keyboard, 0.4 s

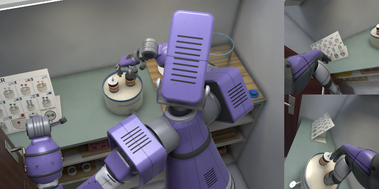R -102 1057 969, -2 100 1, -94 -2 34, 56, tips 15 12 124, 24 82 125, 6 83 126, -10 40 66. L -409 995 605, 0 100 0, 61 0 -80, 96, tips 15 12 123, 21 -106 124, 4 -106 125, -13 -107 122. Base. Camera 1307, -2 78 63, 100 3 0

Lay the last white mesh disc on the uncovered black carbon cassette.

R> d87 f34 s7 x1
